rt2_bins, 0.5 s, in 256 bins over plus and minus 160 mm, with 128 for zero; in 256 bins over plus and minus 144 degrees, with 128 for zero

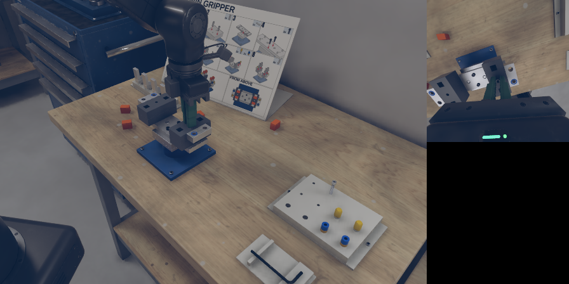R 448 -277 942, 0 0 -100, -77 -63 0, 8. Base. Camera -166 -437 1386, 77 13 -63, 16 -99 -1

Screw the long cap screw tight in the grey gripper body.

0 128 128 128 128 128 71 255 128 128 128
